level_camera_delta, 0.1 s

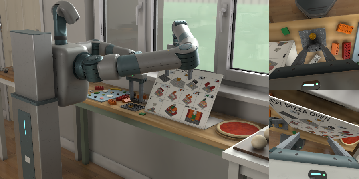R 235 450 1930, 0 100 0, 81 0 -59, 128. L 9 645 2130, 0 100 -1, -75 1 66, 63. Base. Camera 692, 0 26 96, 100 0 0

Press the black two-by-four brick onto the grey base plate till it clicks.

R500500500500500500500 L499501502500500500488 B500500500
